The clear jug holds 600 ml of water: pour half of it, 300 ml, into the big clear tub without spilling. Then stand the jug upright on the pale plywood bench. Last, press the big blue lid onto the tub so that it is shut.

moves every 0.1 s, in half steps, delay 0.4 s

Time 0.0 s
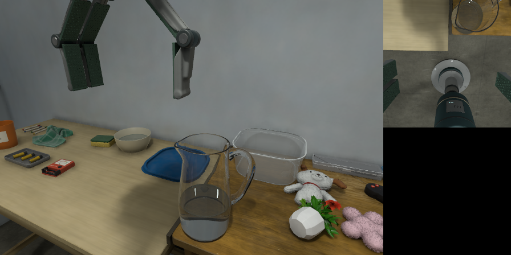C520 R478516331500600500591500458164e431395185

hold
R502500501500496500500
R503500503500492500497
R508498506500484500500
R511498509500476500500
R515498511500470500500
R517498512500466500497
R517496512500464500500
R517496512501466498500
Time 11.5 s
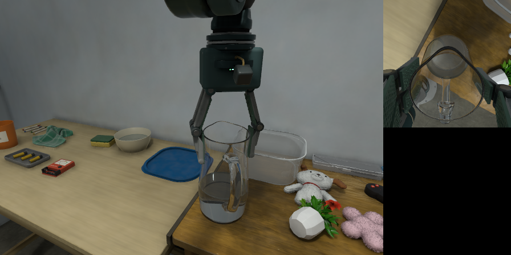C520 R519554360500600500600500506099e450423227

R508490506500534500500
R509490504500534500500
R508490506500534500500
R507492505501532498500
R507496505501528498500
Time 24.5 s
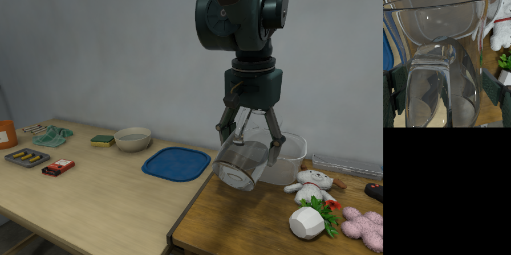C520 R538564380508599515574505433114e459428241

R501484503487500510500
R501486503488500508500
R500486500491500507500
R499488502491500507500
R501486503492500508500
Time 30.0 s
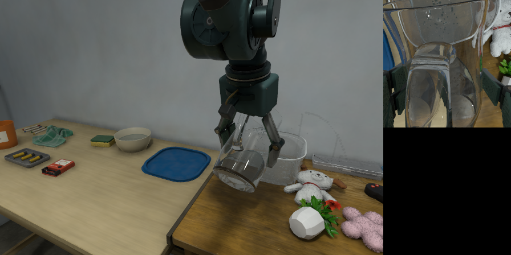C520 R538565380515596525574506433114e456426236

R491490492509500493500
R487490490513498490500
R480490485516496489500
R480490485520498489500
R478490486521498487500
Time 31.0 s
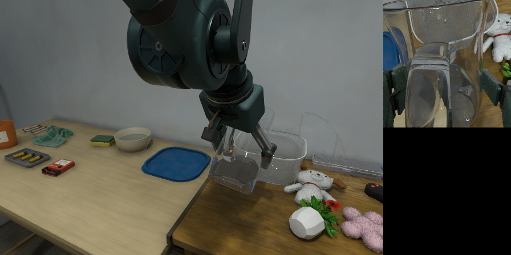C520 R532564377529583547577509437114e447422221

R479490484520496489500
R479492484518496488500
R479492484518498488500
R480492487518498488500
R480492485518496488500
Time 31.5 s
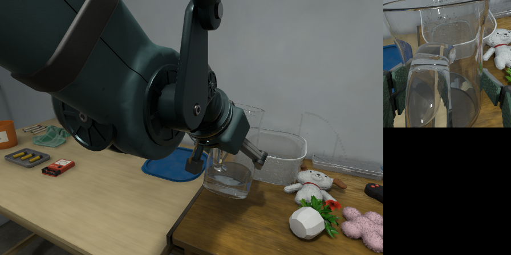C520 R527563373538565566581511442114e442421212

R478494486518496488500
R469494491515494491500
R455494498509492493500
R440498509506490496500
R427500517503488497500
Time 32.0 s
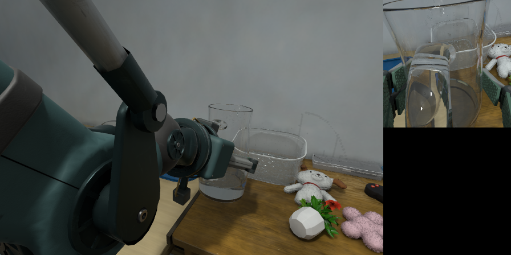C520 R521562369544543579584511447114e441420211

R418500523500484500500
R408502526499480502500
R407502528499480502500
R407502528499480502500
R407502528497480501500
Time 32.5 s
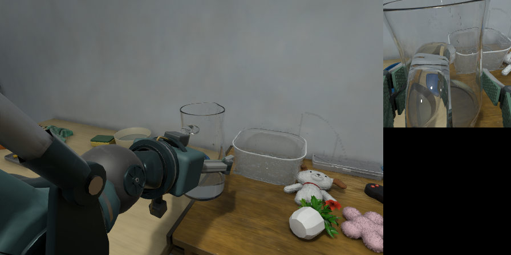C520 R506562371540533586589510455114e442421215

R407502528499480502500
R406504527499480502500
R407508528497480501500
R410514527497480501500
R412520527499480502500
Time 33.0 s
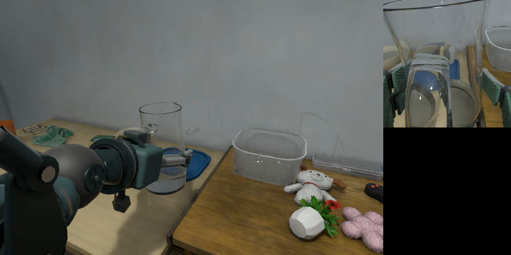C520 R480563379525533591595510470114e440421217

R413524530499482502500
R416528529497482501500
R421532527495482502500
R429532524497484503500
R444530519497488501500
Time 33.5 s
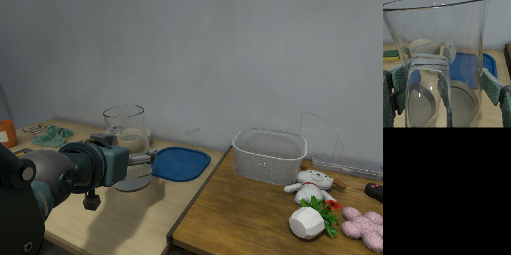C520 R456568387510532594598511486114e439422226

R462528512497492501500
R478526506496494500500
R492522503
R500514500497498501500
R501506498
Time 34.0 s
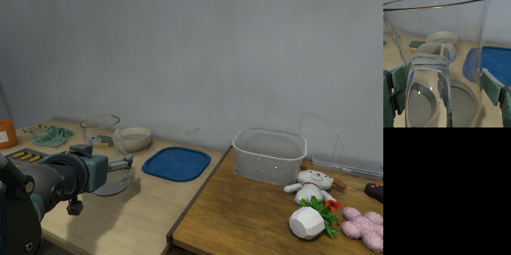C520 R437578393499532595599511498114e437426243

hold
hold
hold
hold
hold
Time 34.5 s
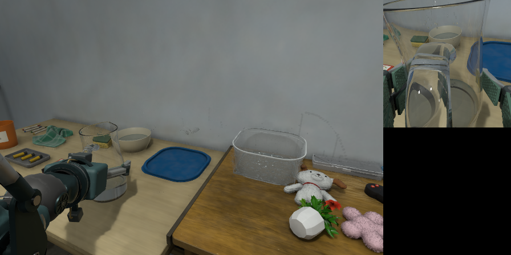C520 R435583394496533594599511500114e437429251

hold
R501500498
R501502498
R500502500
R500502500
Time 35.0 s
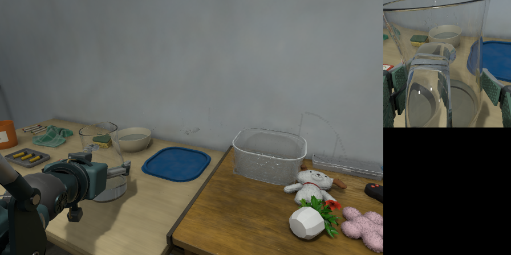C520 R435583394496533594599511500114e437429251

R500504500
R499504497
R501496498
hold
hold
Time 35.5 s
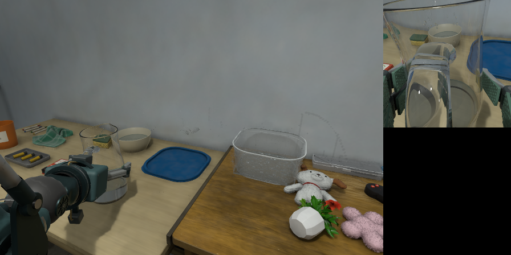C520 R435584394496533594599511500114e437430253

R500496500
hold
hold
R501496498500500500500
hold
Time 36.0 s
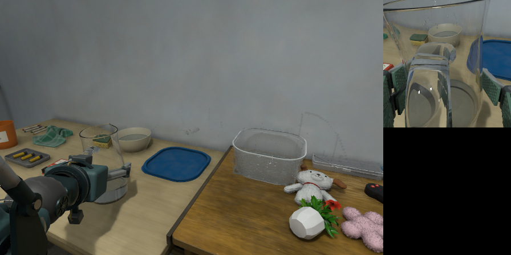C520 R436584394496533594599511500114e437430253

hold
hold
hold
hold
hold
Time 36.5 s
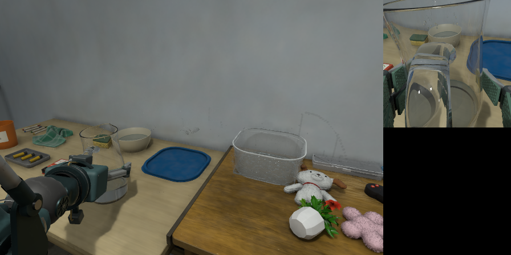C520 R436584394496533594599511500114e437430253

hold
hold
hold
hold
hold
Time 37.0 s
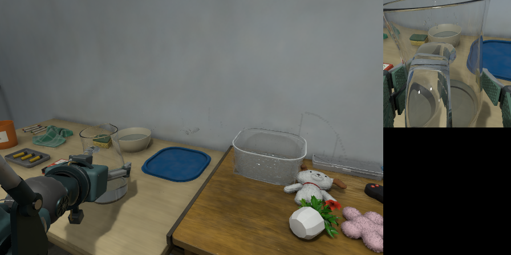C520 R436584394496533594599511500114e437430253

hold
hold
hold
hold
hold
